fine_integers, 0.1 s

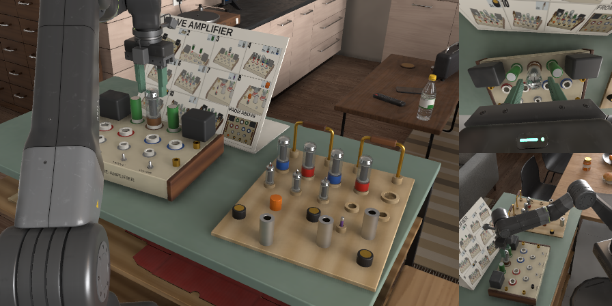R 137 669 157, 0 -1 -100, 85 -52 1, 50. Base. Camera 233 -451 610, 7 87 -49, 100 -8 1
13656,66901,15746,27360,15306,-19,5035,0,0,0

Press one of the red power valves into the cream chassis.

14752,66318,19787,27368,15303,-3,5035,-13,6,-2
